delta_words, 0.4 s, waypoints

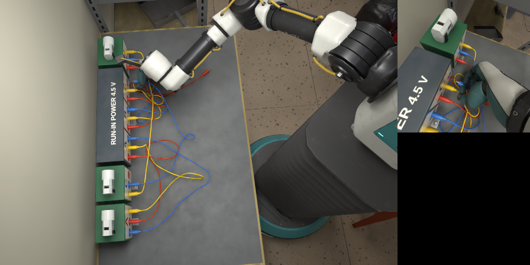R -213 1027 490, -35 88 -32, -4 33 94, 0, tips 19 36 105, 19 56 107, 7 46 62, -10 44 56, -22 42 51. Base. Camera 1094, 0 96 29, 100 0 0

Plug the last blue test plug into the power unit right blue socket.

R left 16 down 31 away 16 tipnear 1 open 1t503523484i506478483m500500500r500500500l501499500 B500500500
